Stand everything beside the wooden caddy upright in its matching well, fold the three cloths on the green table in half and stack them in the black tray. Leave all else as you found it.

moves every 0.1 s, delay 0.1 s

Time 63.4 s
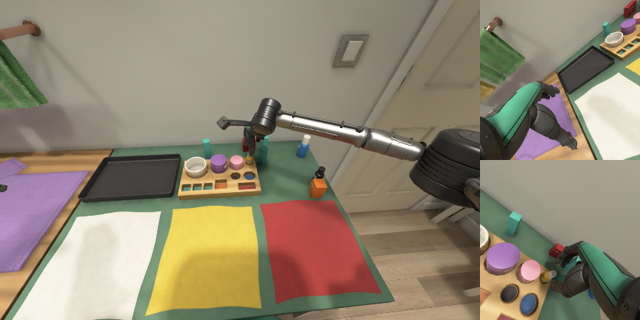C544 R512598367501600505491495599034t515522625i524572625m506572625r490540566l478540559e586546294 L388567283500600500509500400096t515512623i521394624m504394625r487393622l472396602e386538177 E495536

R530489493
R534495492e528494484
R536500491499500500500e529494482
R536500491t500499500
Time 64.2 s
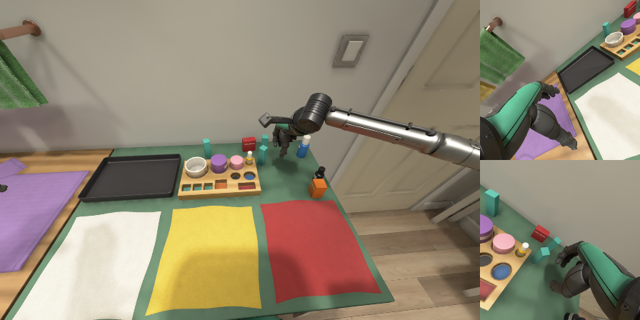C544 R538594360501600503491497600035t515521625i524572625m506572625r490540566l478540559e605543282 L388567283500600500509500400096t515512623i521394624m504394625r487393622l472396602e386538177 E495536

R536500491
R536500491499500500500
R535500491498500501500
R535500491
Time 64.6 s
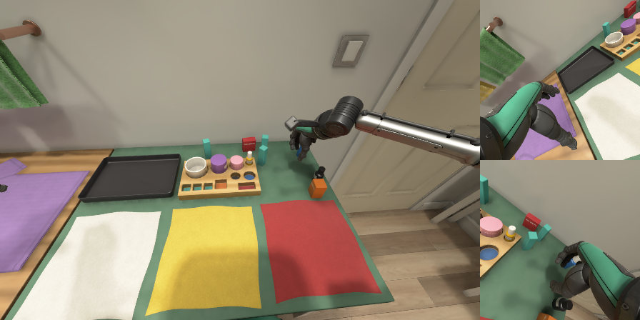C544 R552594356500600502491498600036t515521625i524572625m506573625r490540566l478540559e614541273 L388567283500600500509500400096t515512623i521394624m504394625r487393622l472396602e386538177 E495536

R535500491
R535501490499500500500
R533506491
R528514493499500500500
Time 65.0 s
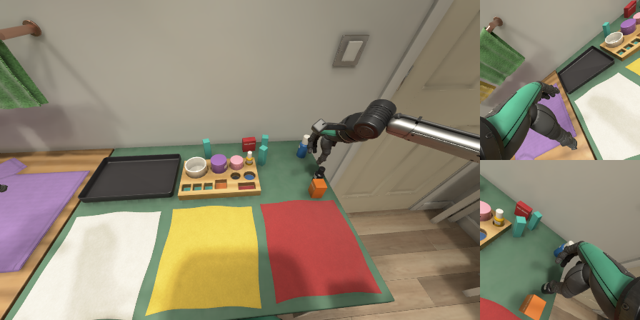C544 R566594352500600501491499600036t515521625i524573625m506573625r490540566l478540559e621540263 L388567283500600500509500400096t515512623i521394624m504394625r487393622l472396602e386538177 E495536

R519521495
R510524498
R503522499
R500518500
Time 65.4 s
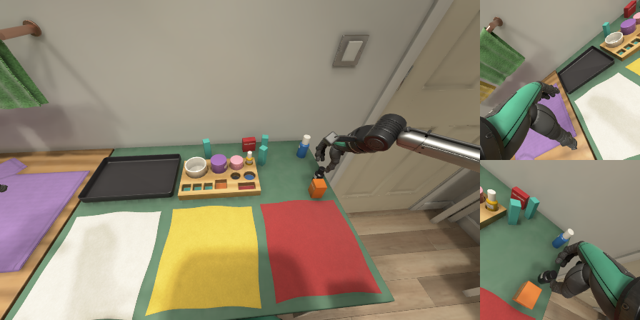C544 R573603351500600500491500600036t515521625i524573625m506573625r490540566l478540559e623540258 L388567283500600500509500400096t515512623i521394624m504394625r487393622l472396602e386538177 E495536

R500513499
R500509500e500498501
hold
hold
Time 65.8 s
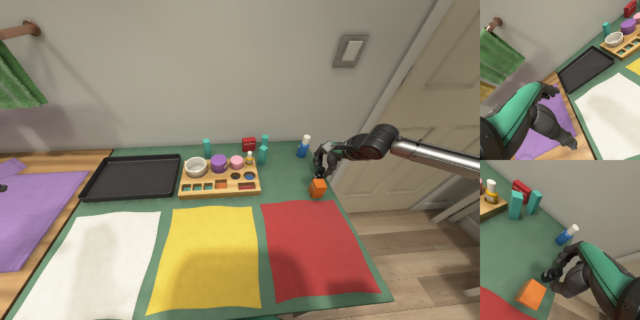C544 R573608351500600500491500600036t515521625i524573625m506573625r490540566l478540559e623540258 L388567283500600500509500400096t515512623i521394624m504394625r487393622l472396602e386538177 E495536

hold
Rt500502500m500498500
Rt500506500i500496500m500495500
Rm500495500
R500500500t500506500i500496500m500494500
Rt500505500i500496500m500494500
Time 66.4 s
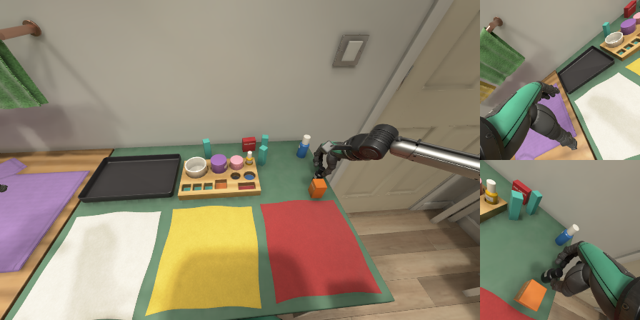C544 R573607351500600500491500600028t515526625i524570625m506569626r490540566l478540559e623540258 L388567283500600500509500400096t515512623i521394624m504394625r487393622l472396602e386538177 E495536

Rt500505500i500496500m500494500
Rt500505500i500496500m500494500
Rt500505500i500496500m500494500
Rt500500499i500496500m500499499
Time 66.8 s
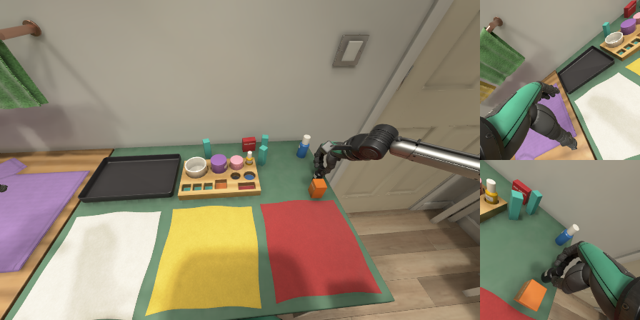C544 R573608351500600500491500600017t515531625i524564625m507562626r490540566l478540559e623540259 L388567283500600500509500400096t515512623i521394624m504394625r487393622l472396602e386538177 E495536

Rt500500499i500495500m500500499
Ri500495500
Ri500495500
Rt501506499i499499500m500497499
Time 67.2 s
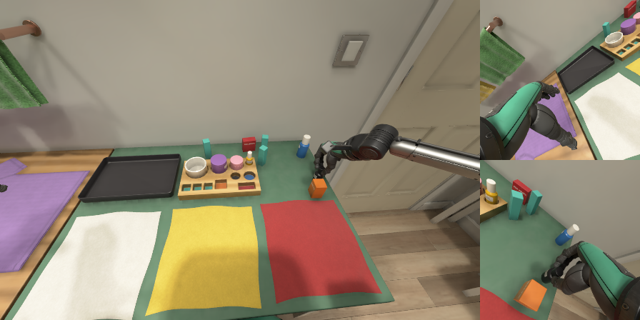C544 R573608351500600500491500600016t515529625i524560626m507562626r490540566l478540559e623541259 L388567283500600500509500400096t515512623i521394624m504394625r487393622l472396602e386538177 E495536

Rt501513497i499497498m499495498r500500498l501500498
Rt502517495i498495497m499493497r500500497
Rt501513497i499495498m500494498l501500497
Rt501512497m500493498r500500497
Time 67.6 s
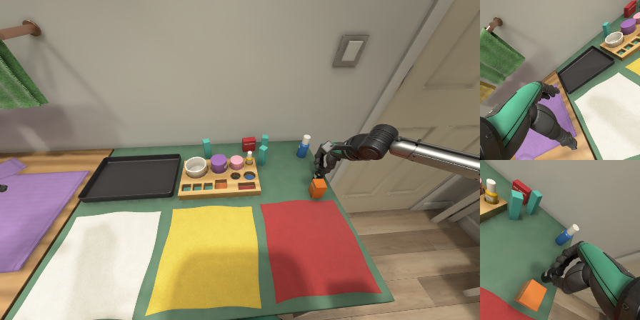C544 R573608351500600500491500600013t515532624i524560625m506561625r490540564l479540557e623541259 L388567283500600500509500400096t515512623i521394624m504394625r487393622l472396602e386538177 E495536

Ri499494499r500500497l500500498
Ri499494498l500500498
Rm500493497r500500497l500500498
hold
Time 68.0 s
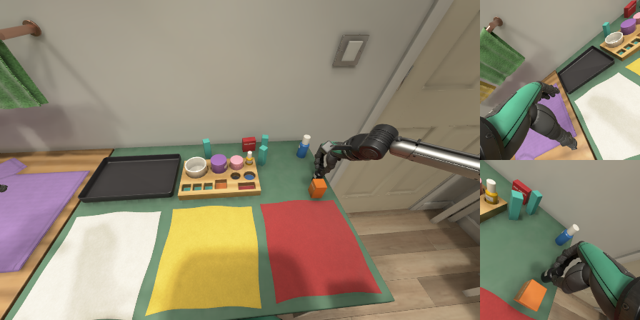C544 R573608351500600500491500600013t515532625i524560625m506561626r490540560l479540554e623541259 L388567283500600500509500400096t515512623i521394624m504394625r487393622l472396602e386538177 E495536

Rt500512496r500501497l500501498
R500499500
R500497500
R500494500r499501499l500501499
R500489500
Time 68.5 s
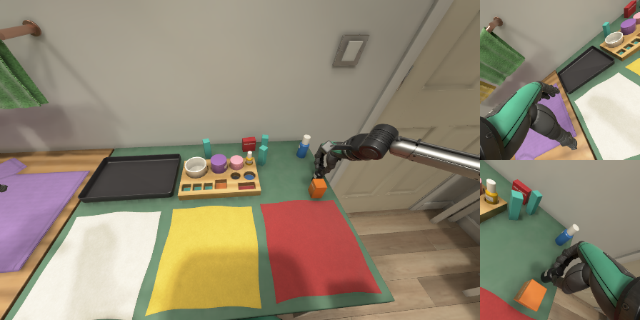C544 R573607351500600500491500600013t515532624i524559625m506561625r490541558l479541552e623540259 L388567283500600500509500400096t515512623i521394624m504394625r487393622l472396602e386538177 E495536

R500484500
R500478500r500501499l500501499
R496476499
R486477499
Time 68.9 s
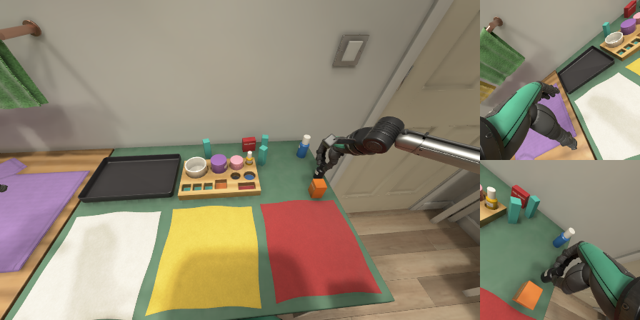C544 R573600351500600500491500600013t515532624i524559625m506561625r490542556l478542551e623539258 L388567283500600500509500400096t515512623i521394624m504394625r487393622l472396602e386538177 E495536

R475483499
R466490500
R463496500
R462500500501500499500
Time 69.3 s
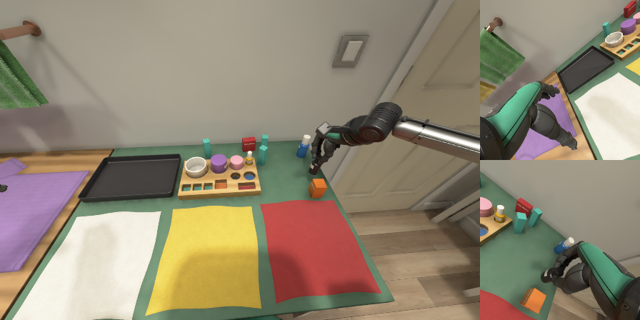C544 R565595350500600500491500600013t515532624i524559625m506561625r490542556l478542551e621539261 L388567283500600500509500400096t515512623i521394624m504394625r487393622l472396602e386538177 E495536

R462500499
R462500499e485503523
R462499499e484502523
R462499499501500500500e482503523
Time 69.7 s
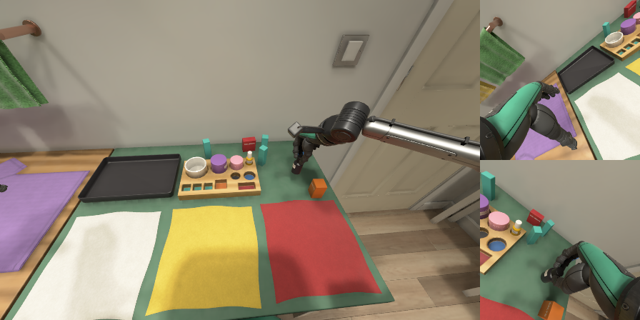C544 R548595350501600501491499600013t515532624i524559625m507561625r490542556l478542551e614541273 L388567283500600500509500400096t515512623i521394624m504394625r487393622l472396602e386538177 E495536

R462499499e481504522
R463500499
R463500500501500500500
R462499499
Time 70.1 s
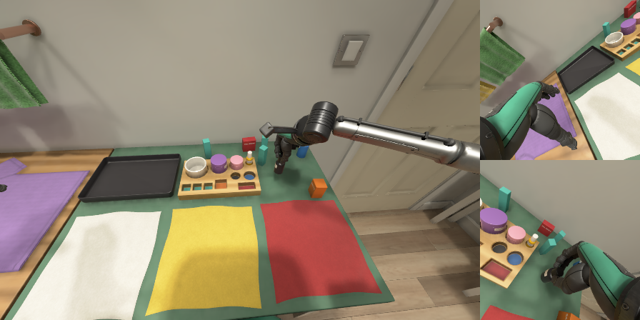C544 R534594350500600501491499600013t515532624i524559625m507561625r490542556l478542551e608542279 L388566283500600500509500400096t515512623i521394624m504394625r487393622l472396602e386538177 E495536

R462499499
R462499499501500499500
R462500499e471501520
R463499499e471500518
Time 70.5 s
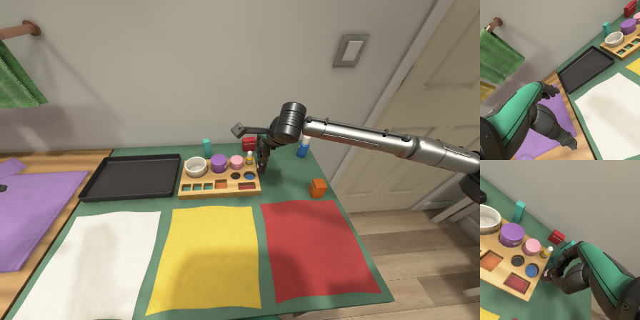C544 R519594350501600502491498600013t515532624i524559625m507561625r490542556l478542551e598545287 L388566283500600500509500400096t515512623i521394624m504394625r487393622l472396602e386538177 E495536

R465499499e472500516
R468500499501500500500
R473502500
R480504500
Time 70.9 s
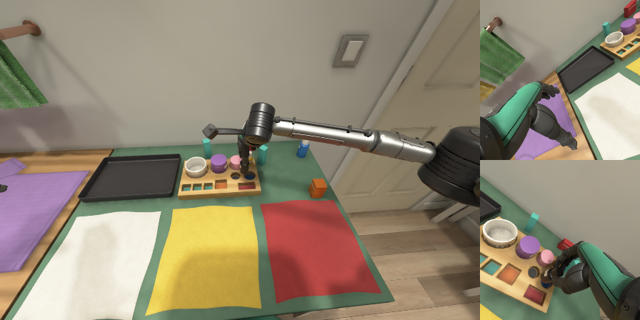C544 R505595350502600503491497600013t515532624i524559625m507561625r490542556l478542551e587545294 L388567283500600500509500400096t515512623i521394624m504394625r487393622l472396602e386538177 E495536

R487507499
R494507499
R498505500
hold
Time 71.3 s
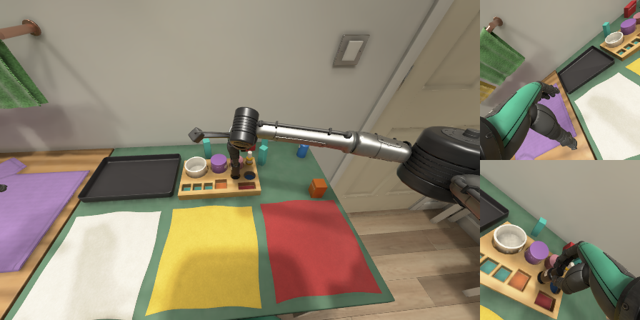C544 R499597350502600503491497600013t515532624i524559625m507561625r490542556l478542551e581547296 L388566283500600500509500400096t515512623i521394624m504394625r487393622l472396602e386538177 E495536

hold
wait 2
R501501500
hold
R501503501
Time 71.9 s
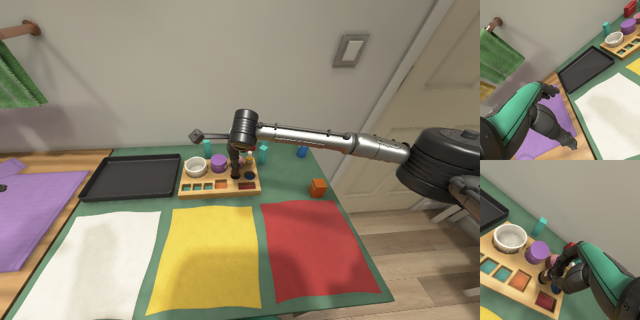C544 R499598350501600503491497600013t515532624i524559625m507561625r490542556l478542551e581547296 L388566283500600500509500400096t515512623i521394624m504394625r487393622l472396602e386538177 E495536

R500504501
R500505501
R500505501
R500505501i499496499m499493497
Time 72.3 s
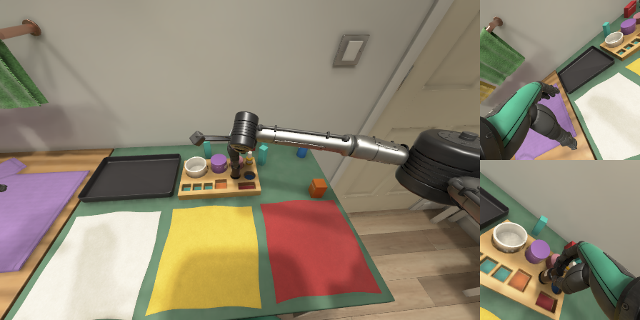C544 R499599350502600503491497600013t515532624i524559625m507561625r490542556l478542551e581548296 L388566283500600500509500400096t515512623i521394624m504394625r487393622l472396602e386538177 E495536

R500505500
R500505500
R500505500
R500505500
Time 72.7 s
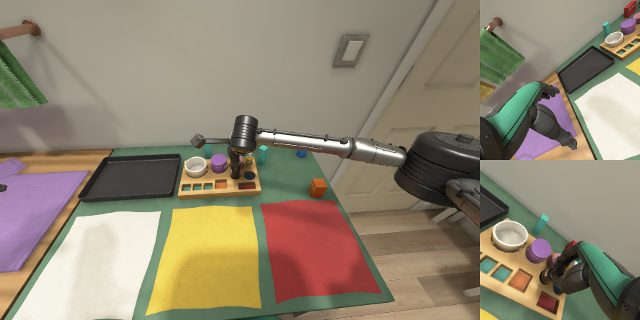C544 R499601350501600503491497600013t515532624i524560625m506561625r490542556l478542551e581549296 L388566283500600500509500400096t515512623i521394624m504394625r487393622l472396602e386538177 E495536

R500505499
R500505499
R500505499
R500505500t499511497
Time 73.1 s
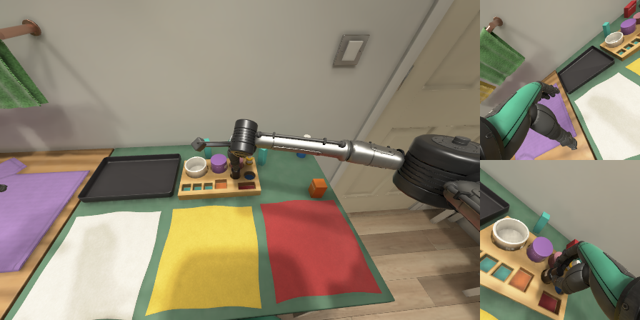C544 R499604350502600503491497600013t515532624i524560625m506561625r490542556l478542551e581550295 L388566283500600500509500400096t515512623i521394624m504394625r487393622l472396602e386538177 E495536

R500506500
R500505500
R500505500
hold
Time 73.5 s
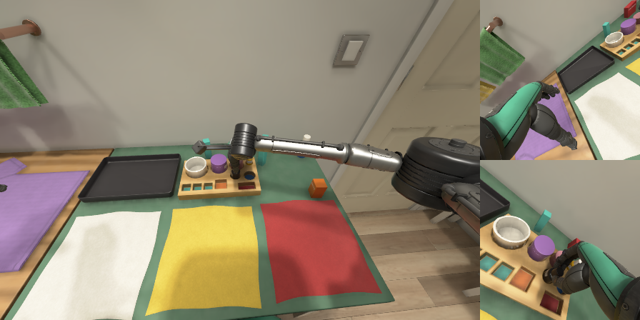C544 R499606350502600503491497600013t514532624i523560625m506561625r490542556l478542551e581551295 L388566283500600500509500400096t515512623i521394624m504394625r487393622l472396602e386538177 E495536

R501503500t500512497
R500500500t501514496i499495498m500492496
hold
R500500500
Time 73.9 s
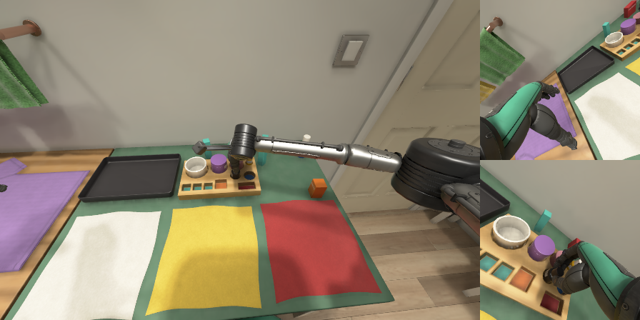C544 R499606351502600504491497600013t514532624i523559625m506561625r490542556l478542551e581551295 L388566283500600500509500400096t515512623i521394624m504394625r487393622l472396602e386538177 E495536

hold
hold
hold
Rt500507498i500497499m500496498
Rt500499500i500499500m500499500
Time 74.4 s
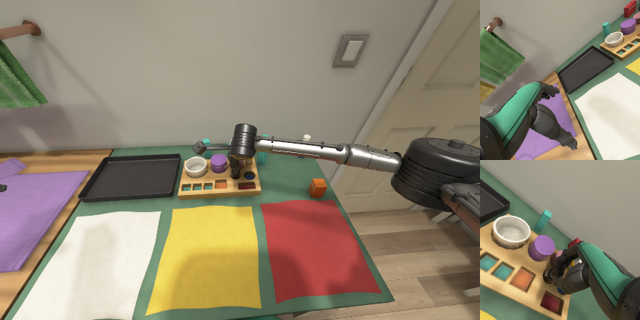C544 R499606351502600503491497600013t514532624i523559625m506561625r490542556l478542551e581551295 L388566283500600500509500400096t515512623i521394624m504394625r487393622l472396602e386538177 E495536

Ri500501500m500501500
Rt500499500i500502500m500502500
Rt500498500i500503500m500502500
Rt500497500i500503500m500503500
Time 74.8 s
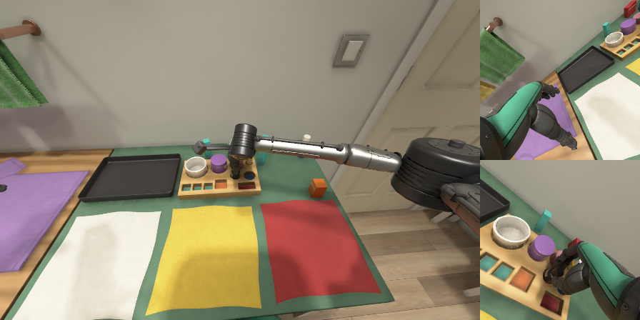C544 R499606350502600503491497600017t514530624i524561625m506563625r490542556l478542551e581551295 L388566283500600500509500400096t515512623i521394624m504394625r487393622l472396602e386538177 E495536

Rt500492500i500509500m500508500r500500503l501498502
Rt501494500r500499504l500499502
Ri500507500r500497504l500499504
Rr500499505l500499503
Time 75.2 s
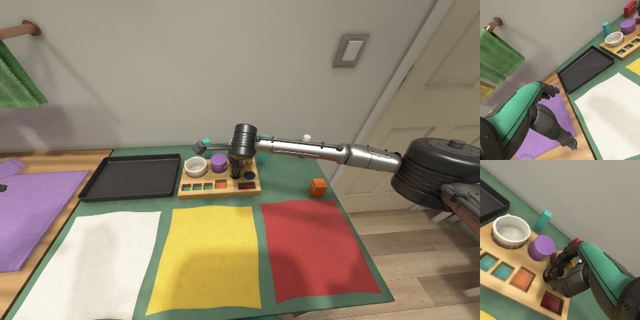C544 R499606350502600503491497600032t515523625i524570625m506570625r490541560l478541553e581551295 L388566283500600500509500400096t515512623i521394624m504394625r487393622l472396602e386538177 E495536

Rl501497504
Rr500500504l501498503
Rr500500502l501499504
Rr500500502l500500502
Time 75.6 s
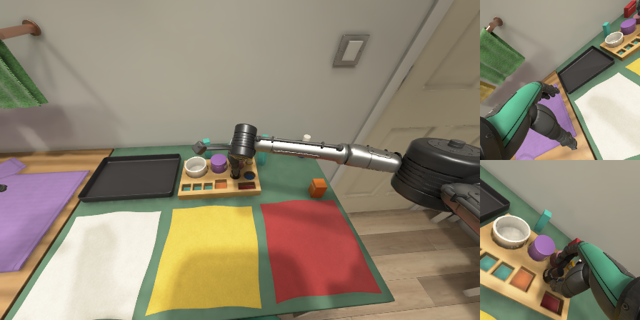C544 R499606350502600503491497600034t515522624i524571625m506571625r490540564l479538557e581551295 L388566283500600500509500400096t515512623i521394624m504394625r487393622l472396602e386538177 E495536

hold
Rr500500501l500501501
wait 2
R500497499
R501495499
R501490500
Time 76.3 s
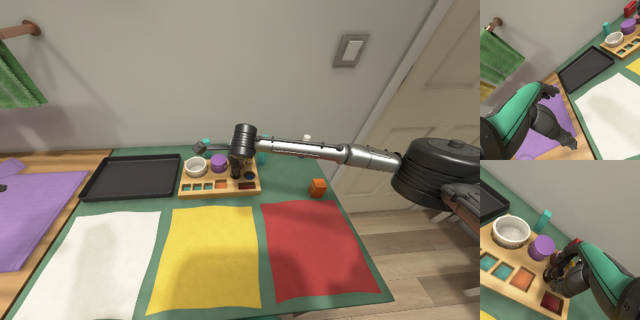C544 R499606350502600503491497600034t515522624i524571625m506571625r490540566l479539560e581551295 L388566283500600500509500400096t515512623i521394624m504394625r487393622l472396602e386538177 E495536

R501486500m500501500
R504481499
R511479498t500499500i500501500m500502500
R521484496
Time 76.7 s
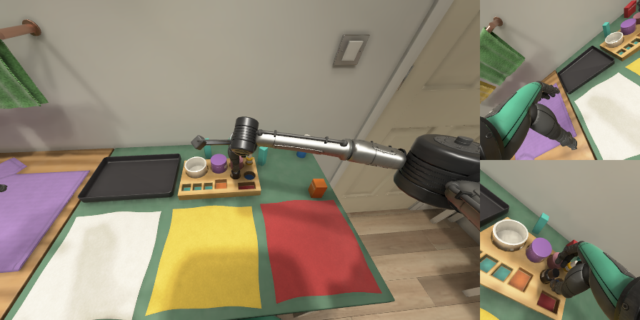C544 R500601350501600504491497600034t515522624i524571625m506572625r490540566l479539560e582549295 L388566283500600500509500400096t515512623i521394624m504394625r487393622l472396602e386538177 E495536

R530491494500501500500t500498500i500502500m500502500
R536497493499501500500e531494485
R538499493499501500500t500498500i500502500m500502500
R538500493499501501500
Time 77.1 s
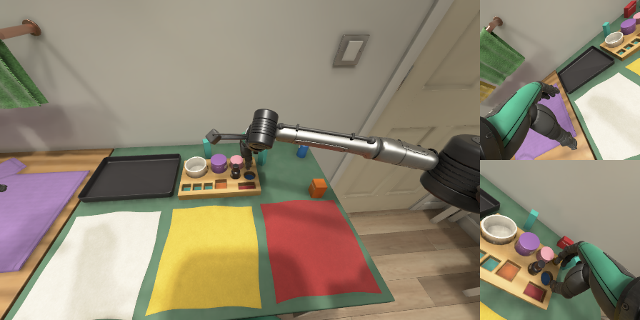C544 R512596348501600503492497600038t515521624i524573625m506574625r490540566l479539560e595546289 L388566283500600500509500400096t515512623i521394624m504394625r487393622l472396602e386538177 E495536

R538500493499502501500t500498500i500502500m500502500
R538500493
R538500493499501500500t500498500i500502500
R538500492499501500500m500501500
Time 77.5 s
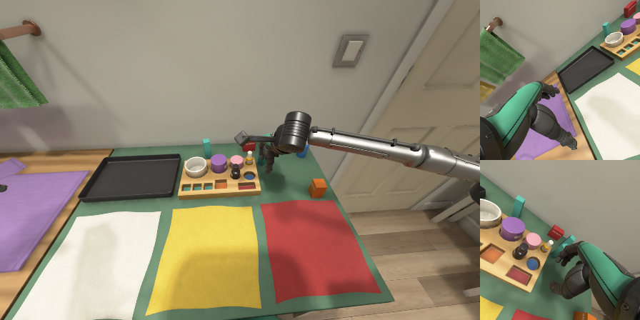C544 R525596345500600503493497600041t514519624i524575625m506576625r490540566l479539560e604546283 L388567283500600500509500400096t515512623i521394624m504394625r487393622l472396602e386538177 E495536

R537500492499501500500t501497500i500502500m500502500
R537500493499502500500e523490474
R538500493i500502500m500502500
R538500493499501500500
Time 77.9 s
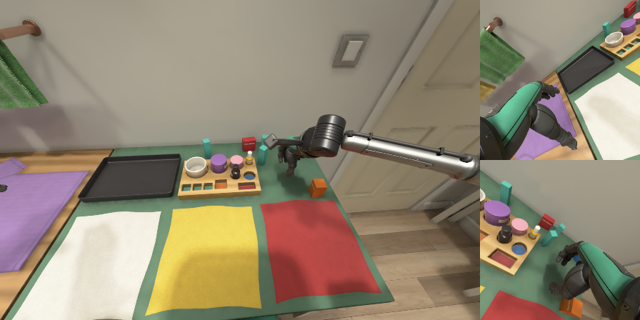C544 R542596342500600502496498600046t515516624i524577625m506578625r490540566l479539560e616542269 L388567283500600500509500400096t515512623i521394624m504394625r487393622l472396602e386538177 E495536

R538501492499501500500t500498500i500502500m500502500
R537500493
R537501493499501500500
R534507494499501501500t500499500
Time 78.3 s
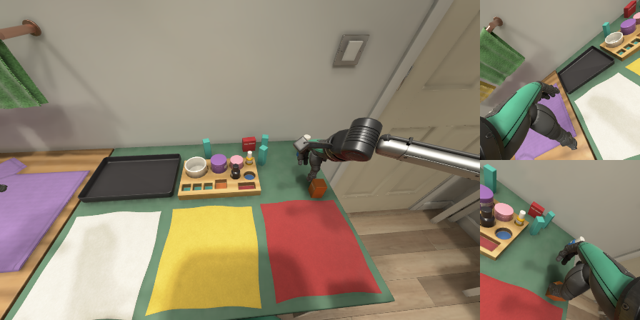C544 R556597339500600501497499600049t515515624i524579625m506580625r490540566l479539560e622540260 L388566283500600500509500400096t515512623i521394624m504394625r487393622l472396602e386538177 E495536

R529515495
R518522496499501500500
R508525498
R502523499
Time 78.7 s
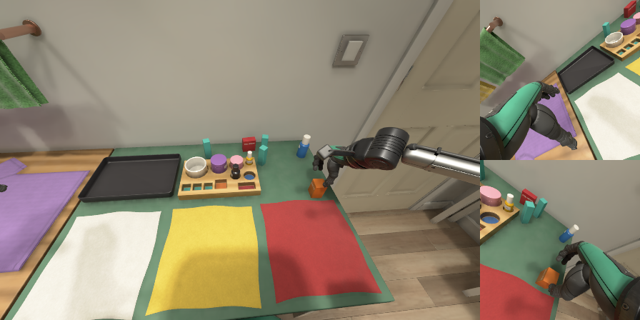C544 R567602337500600500498500600050t515514624i524579625m506580625r490540566l479539560e625538252 L388566283500600500509500400096t515512623i521394624m504394625r487393622l472396602e386538177 E495536

R501518500
R500512500
R500507500
hold
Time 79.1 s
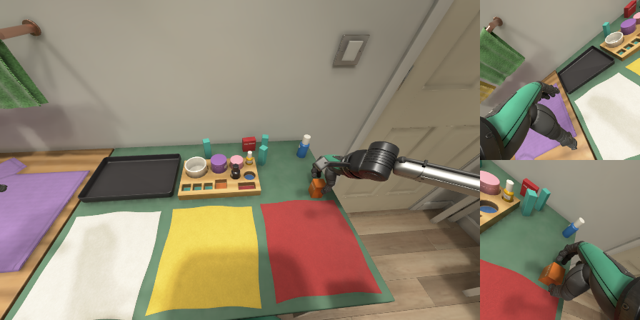C544 R568609337500600500498500600050t515514624i524579625m506580625r490540566l479539560e625540252 L388566283500600500509500400096t515512623i521394624m504394625r487393622l472396602e386538177 E495536

hold
hold
Rt500505500i500495500m500495500
R500500500
Rt500505500i500495500m500495500
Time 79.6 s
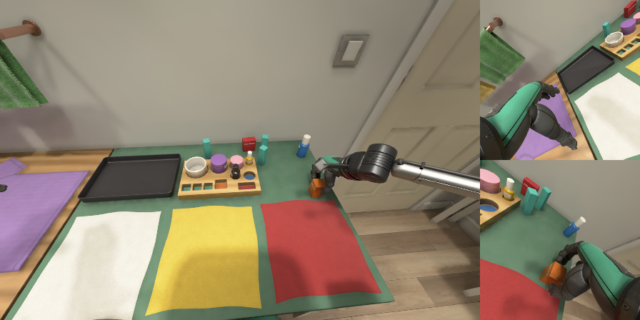C544 R568610337500600500498500600049t515515624i524579625m506579625r490540566l479539560e625540253 L388566283500600500509500400096t515512623i521394624m504394625r487393622l472396602e386538177 E495536

Rt500504500i500495500m500495500
Rt500504500m500495500
Rt500504500i500496500m500495500
Rt500505500i500496500m500495500
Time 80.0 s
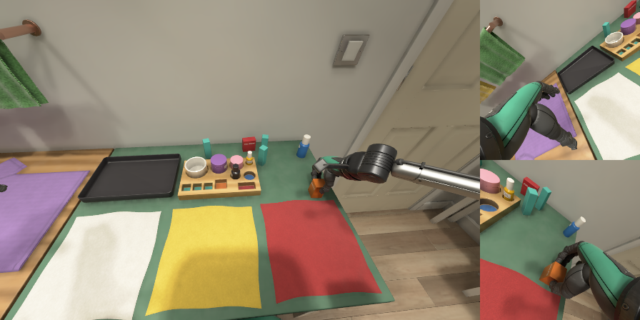C544 R568610337500600500498500600036t515520625i524572625m506572625r490540566l479539560e625540253 L388566283500600500509500400096t515512623i521394624m504394625r487393622l472396602e386538177 E495536

Rt500499500i500496500m500495500
Rt500502499i499500500m500499499
Rt500510498i499498499m500497498r500500499l500500499
Rt501518496i499495499m500495498r500500497l500500497
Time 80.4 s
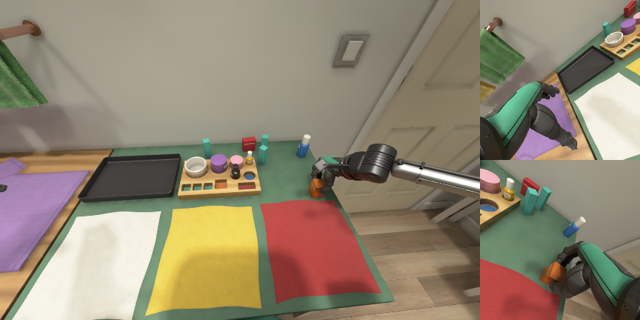C544 R568610337500600500498500600034t515520625i524569625m506568626r490540566l479539560e625540253 L388566283500600500509500400096t515512623i521394624m504394625r487393622l472396602e386538177 E495536

Rt501521495i499492498m500491497l501500497
Rt501519495r500500497
Rt501518496i499491498m500490497r500500497l501501498
Rl501500498
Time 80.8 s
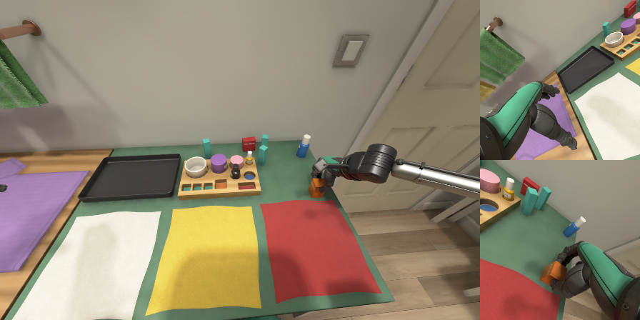C544 R568610337500600500498500600031t515524624i523570625m506569625r490540562l479540556e625540253 L388566283500600500509500400096t515512623i521394624m504394625r487393622l472396602e386538177 E495536

Rr500500497l500500498
Rr500500497l500500498
hold
Rr500501497l500501498
R500499500
R500497500
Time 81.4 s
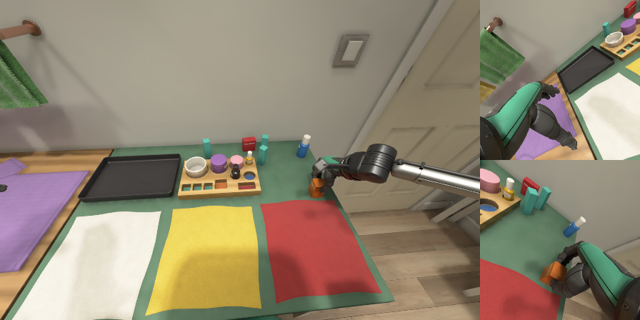C544 R568610337500600500498500600031t515523624i523569625m506569625r490541558l479540553e625540253 L388566283500600500509500400096t515512623i521394624m504394625r487393622l472396602e386538177 E495536

R500495500r499501499l500501498
R500490500
R500485500
R499479500r500502499
